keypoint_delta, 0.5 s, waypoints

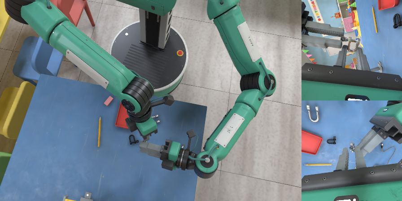R -15 745 86, 8 91 -40, 50 -38 -78, 16. L -17 766 47, -94 18 27, 6 91 -41, 23. Camera 1727, 1 96 27, 100 -1 0

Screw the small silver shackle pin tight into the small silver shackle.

R500500500501492481498508518 L500500499498477511501519492
